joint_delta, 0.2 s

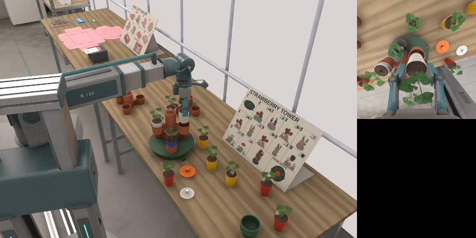R joints 71 89 63 66 0 -89 18, 238 -557 949, 0 0 -100, -100 -1 0, 48. Torso joints 694. Base. Camera -874 -339 1729, 79 -14 -59, -18 -98 -2

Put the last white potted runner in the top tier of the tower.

R500482500500500518500497 B500500500
